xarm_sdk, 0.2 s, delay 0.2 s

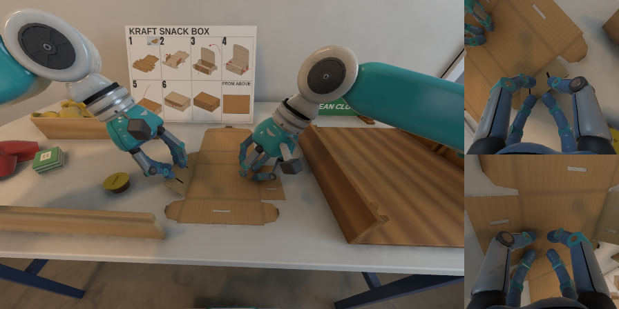R 404 -41 819, 2 42 -91, 72 62 30, 25, tips 0 -19 123, 19 0 123, 0 19 123, -20 0 123. L 386 122 848, -1 -42 -91, -100 4 0, 26, tips 0 20 123, 20 0 123, 0 -20 123, -9 0 117. Base. Head 0 40. Camera 160 0 1068, 77 0 -64, 0 -100 0
right.set_servo_cartesian([403.8, -40.8, 818.8, 161.6, -17.1, 136.3])
right.set_gripper_position(168)
right.move_thumb(0.0, -19.0, 122.7)
right.move_index(19.4, 0.0, 123.2)
right.move_middle(0.0, 19.4, 123.2)
right.move_ring(-19.7, 0.0, 123.2)
left.set_servo_cartesian([386.3, 121.7, 847.6, -179.8, -24.8, -92.1])
left.set_gripper_position(176)
left.move_thumb(0.0, 19.8, 123.2)
left.move_index(19.6, 0.0, 122.9)
left.move_middle(0.0, -19.6, 122.8)
left.move_ring(-9.3, 0.0, 117.2)
base.move(0.0, 0.0, 0.0)
head.move(0.0, 40.1)

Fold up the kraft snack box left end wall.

right.set_servo_cartesian([402.8, -40.9, 811.2, 161.9, -17.4, 136.2])
right.set_gripper_position(231)
right.move_thumb(0.0, -27.5, 125.8)
right.move_index(19.7, 0.0, 123.3)
right.move_middle(0.0, 19.7, 123.3)
right.move_ring(-22.9, 0.0, 125.2)
left.set_servo_cartesian([386.8, 126.6, 853.7, -180.0, -25.3, -92.2])
left.move_thumb(0.0, 19.3, 123.2)
left.move_index(19.9, 0.0, 123.0)
left.move_middle(0.0, -20.0, 122.9)
left.move_ring(-17.4, 0.0, 124.5)
base.move(-0.2, 0.0, 0.0)
